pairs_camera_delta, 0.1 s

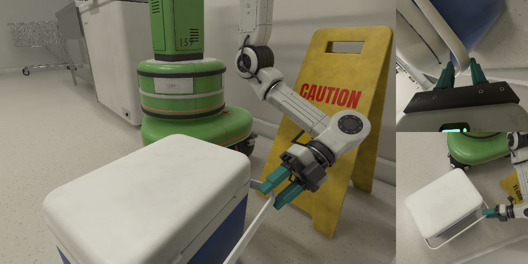R 164 143 492, -76 65 -1, 64 74 22, 38. Camera 591, -2 -92 -40

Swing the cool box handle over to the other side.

position x=-14 y=-54 z=-19 rotation rx=-4.4 ry=+7.2 rz=-2.0 grip=-1
